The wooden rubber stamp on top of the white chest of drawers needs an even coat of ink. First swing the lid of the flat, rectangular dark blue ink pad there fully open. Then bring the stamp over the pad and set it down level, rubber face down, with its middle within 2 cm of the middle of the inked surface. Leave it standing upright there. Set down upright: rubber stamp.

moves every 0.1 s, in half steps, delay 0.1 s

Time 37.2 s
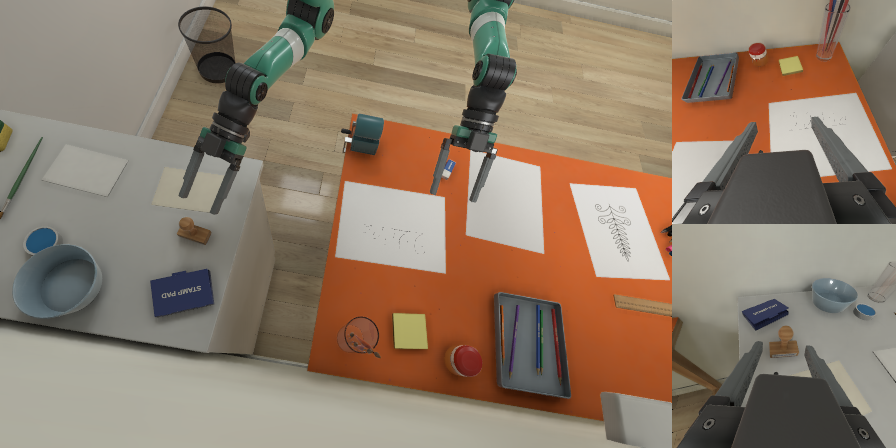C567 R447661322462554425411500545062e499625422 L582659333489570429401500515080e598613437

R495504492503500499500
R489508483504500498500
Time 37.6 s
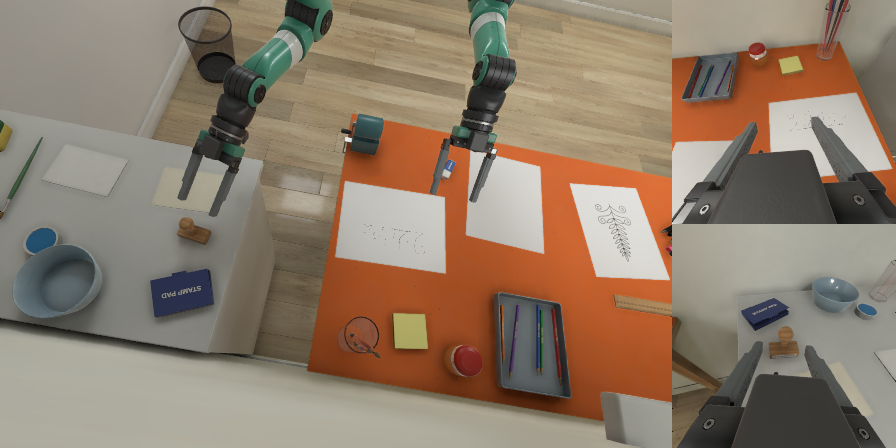C567 R446662320463556426411500545062e499625421 L583659333489570429401500515080e598613437

R472524451510500495500
R475524455509500497483
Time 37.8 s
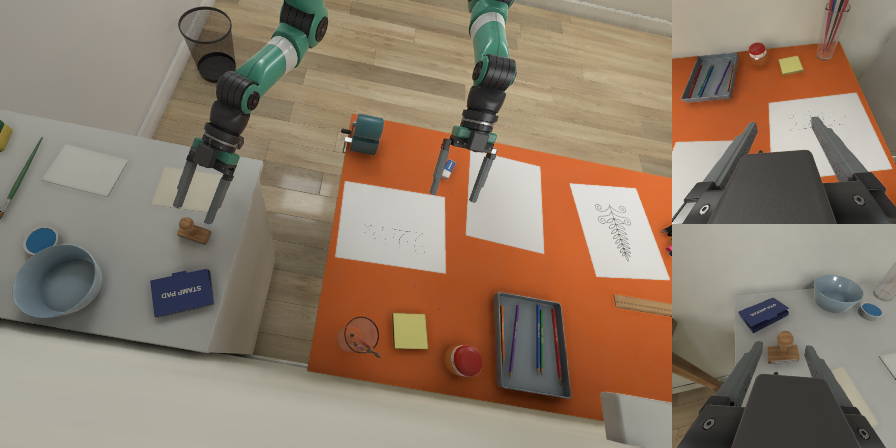C567 R443664315464559428411500545062e495626413 L582659333489570429401500515080e598613437

R481522466
R488518475
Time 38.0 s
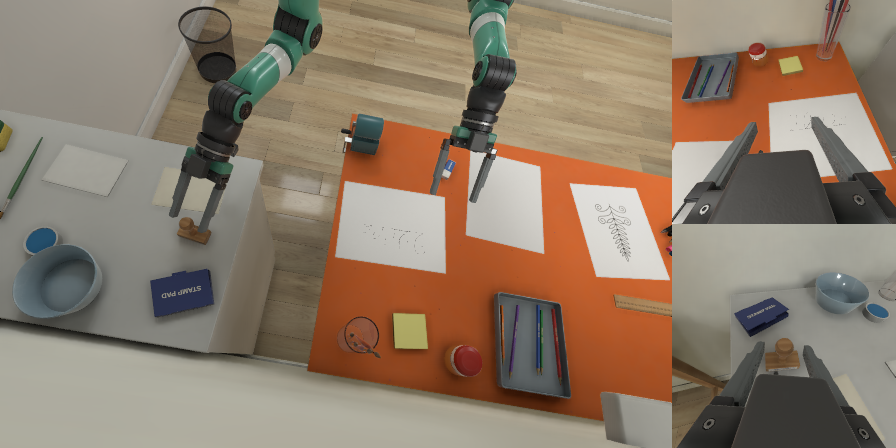C567 R441666312464561429411500545045e492626409 L582659333489570429401500515080e598613437

R493512486501500498500
hold
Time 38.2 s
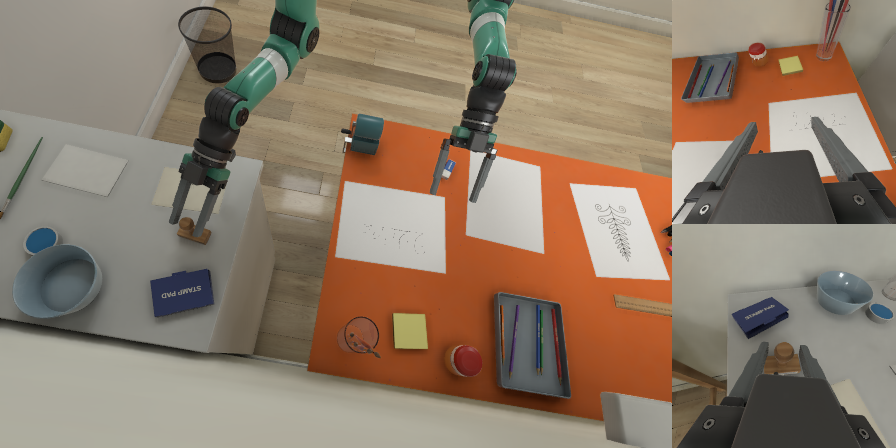C567 R441667310464561430411500545045e492626408 L582659333489570429401500515080e598613437

hold
R500500500500500500460
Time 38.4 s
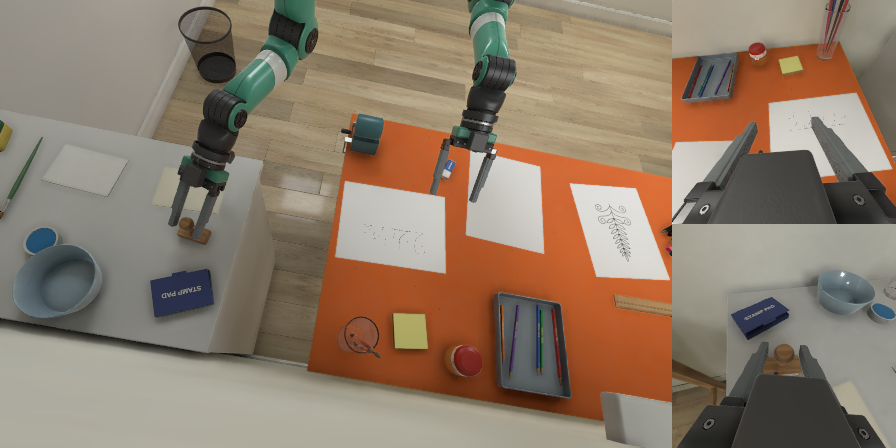C567 R440667310465562430411500545045e491626407 L582659333489570429401500515080e598613437

R500500500500500500460
R500500500500500500460
R500500500500500500460
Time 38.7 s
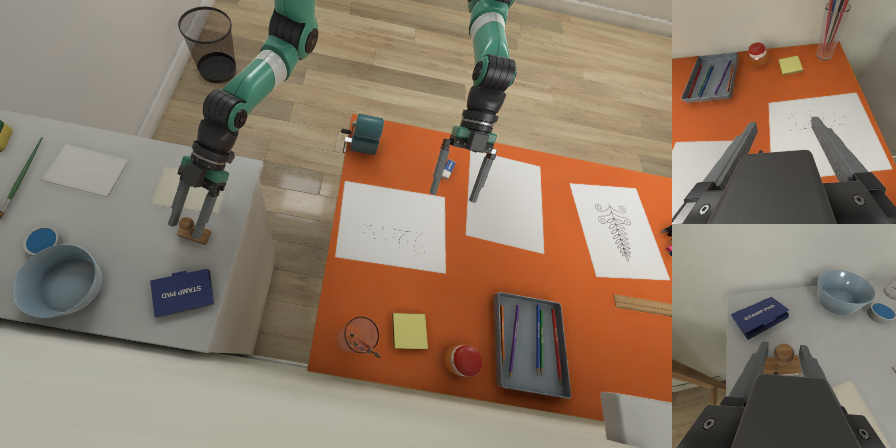C567 R440667310465562430411500545043e491626407 L583659333489570429401500515080e598613437

R500500500500500500472
hold
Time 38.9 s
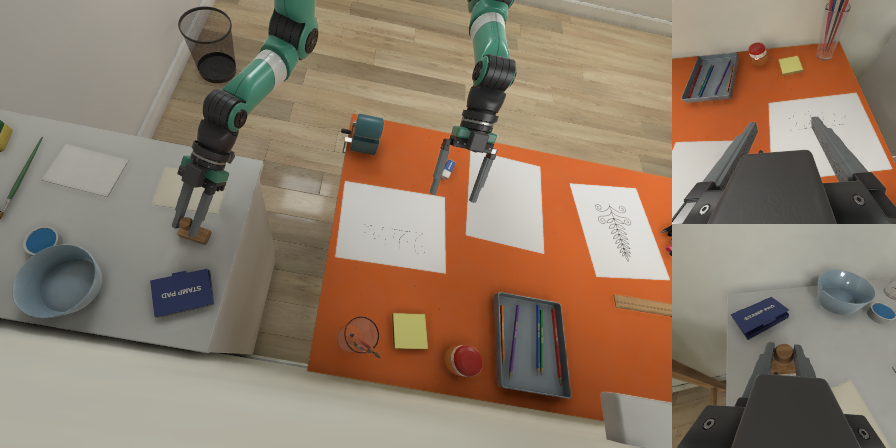C567 R440667310465562430411500545027e491626407 L583659333489570429401500515080e598613437

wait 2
R496490499
R488480497
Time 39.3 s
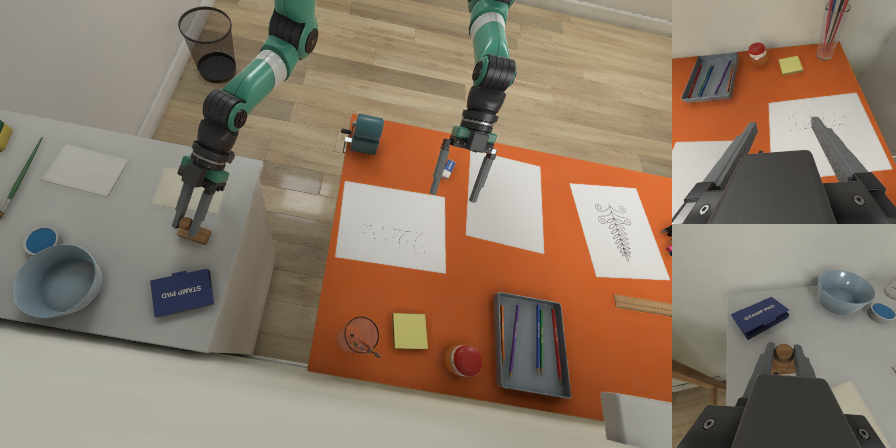C567 R440667310465562430411500545027e491626407 L583659333489570429401500515080e598613437

R462474489
R435476482
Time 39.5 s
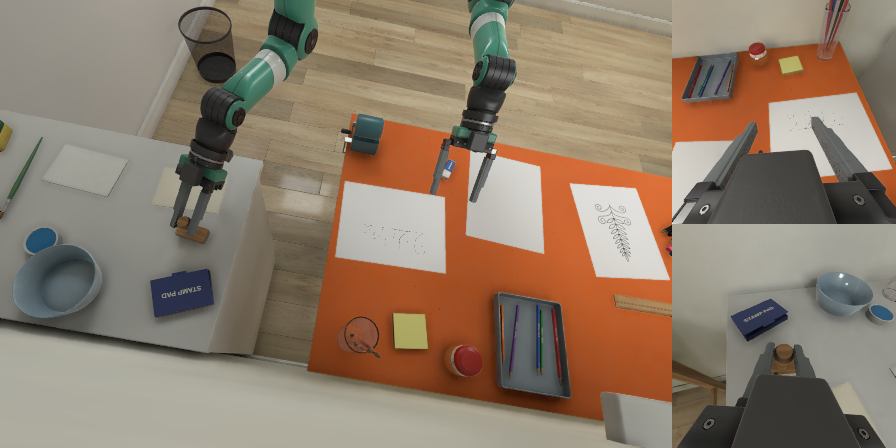C567 R439666310465562430411500545027e491626407 L583659333489570429401500515080e598613437

R408484473
R393490471
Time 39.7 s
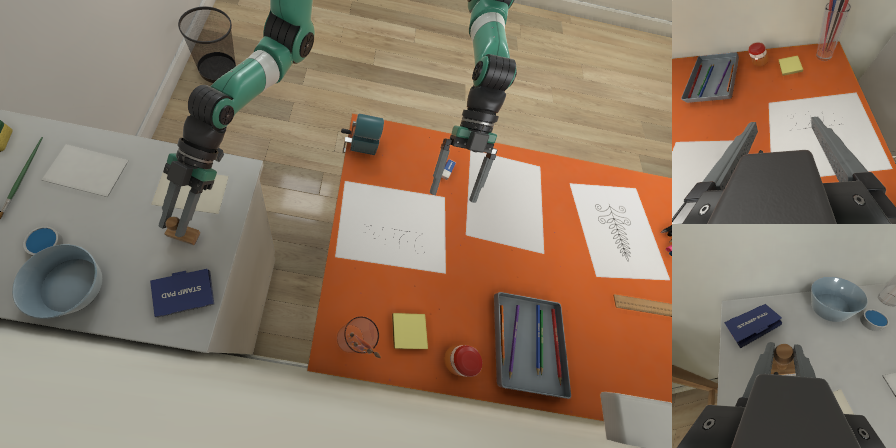C567 R434664308465562429411500545027e489625404 L583659333489570429401500515080e598613437

R394498472
R404504475
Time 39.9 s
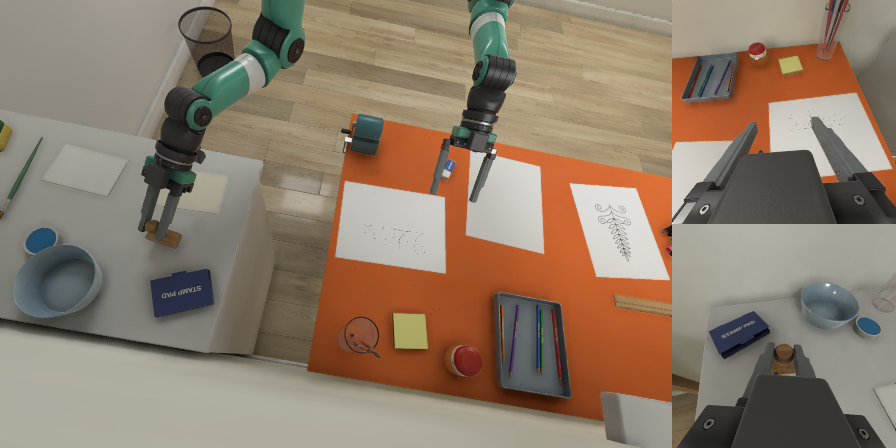C567 R424663305465562429411500545027e485624399 L582659333489570429401500515080e598613437

R428512482
R451520487
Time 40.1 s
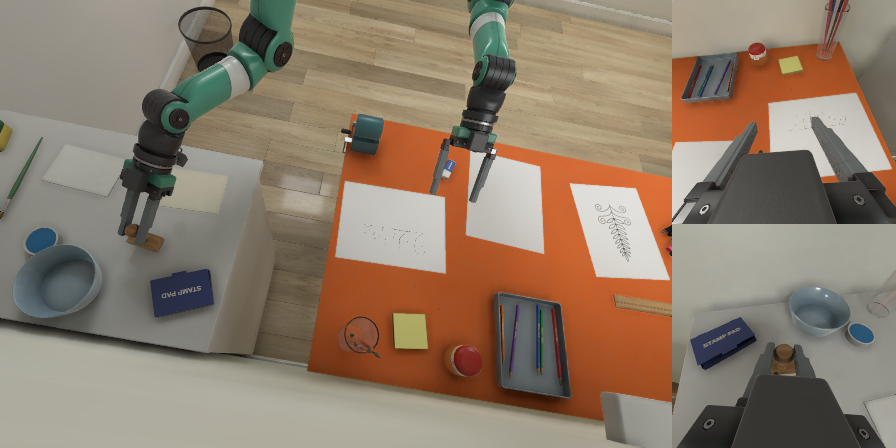C567 R415664303465562429411500545027e477622392 L582659333489570429401500515080e598613437

R474522492
R488522497
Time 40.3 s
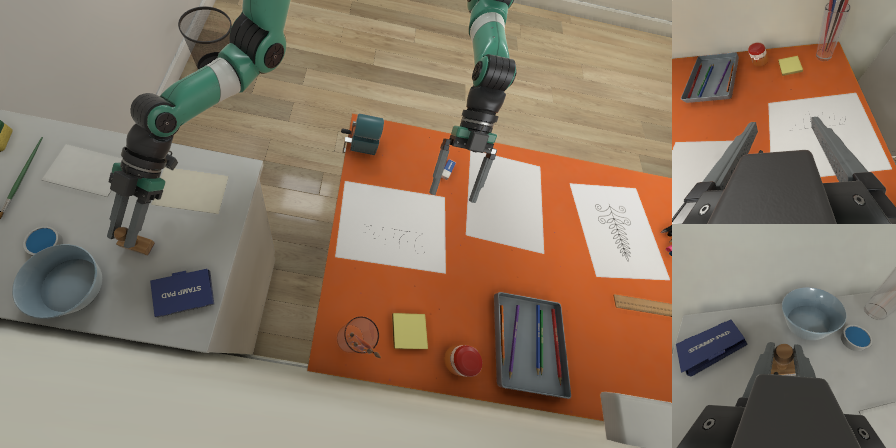C567 R412665302465562429411500545027e475621391 L582659333489570429401500515080e598613437

R496514499
hold
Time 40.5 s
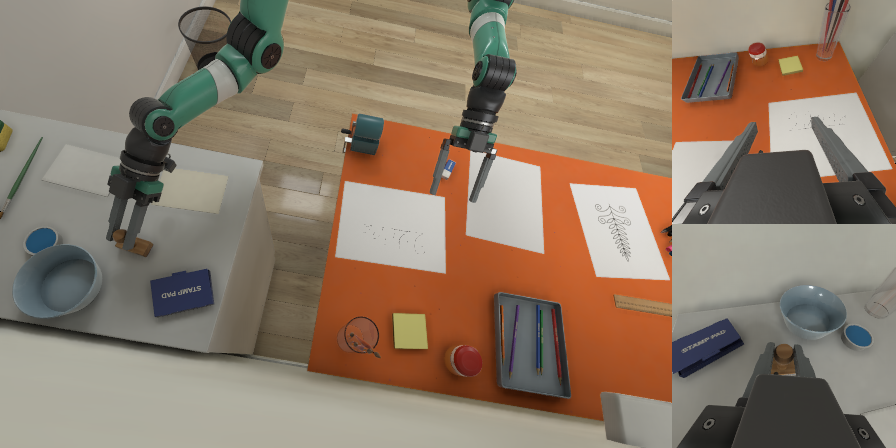C567 R412667302465562430411500545027e474620390 L582659333489570429401500515080e598613437

hold
hold
R502502501500500500525
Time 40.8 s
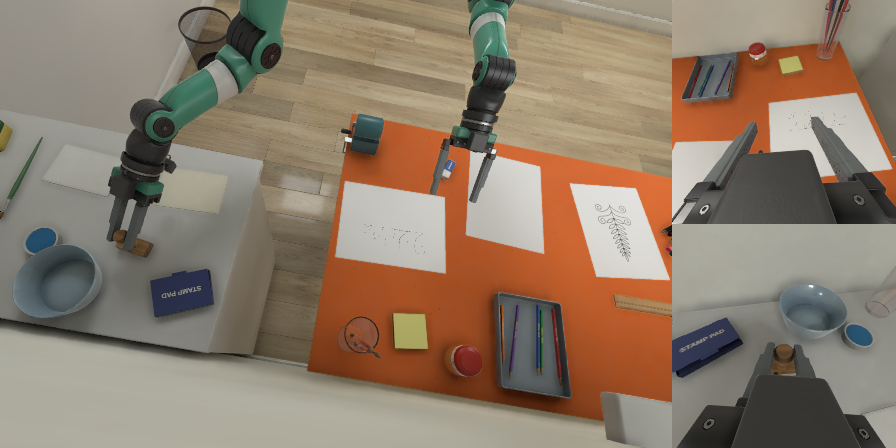C567 R411667302465561430411500545027e474620390 L582659333489570429401500515080e598613437

hold
hold
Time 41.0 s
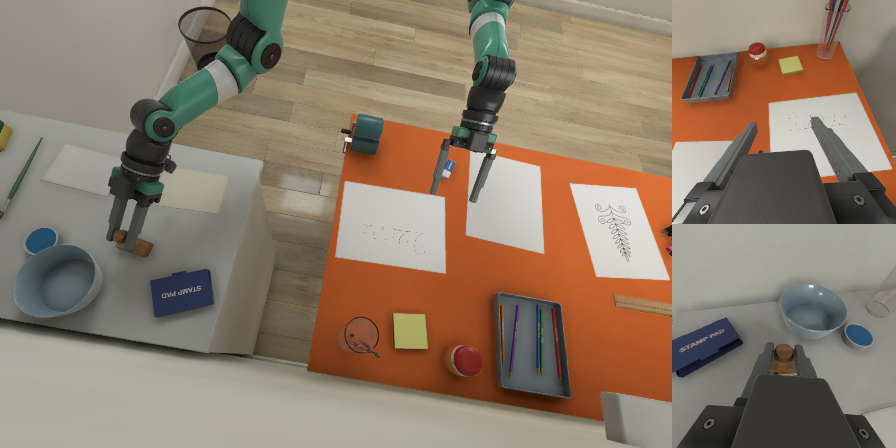C567 R412668302465562430411500545044e474620390 L582659333489570429401500515080e598613437

hold
hold
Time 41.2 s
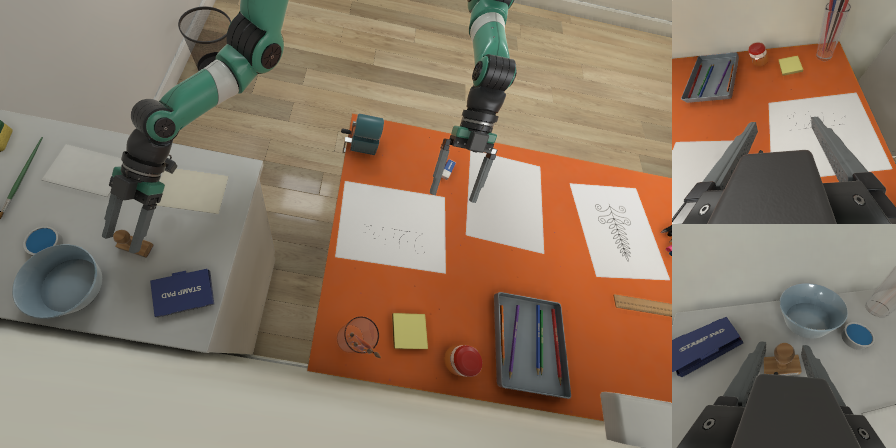C567 R412668302465562430411500545052e474620390 L583659333489570429401500515080e598613437

hold
R502500504500498500500
R509500515500496500500
R521500538499492502500
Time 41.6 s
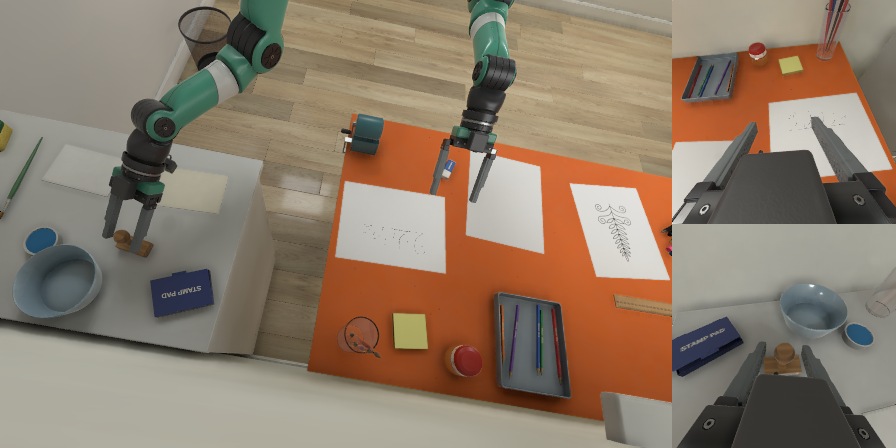C567 R412668302465562429410500545052e474620390 L582659333489570429401500515080e598613437

R536500562497484501500
R563500568496476502460
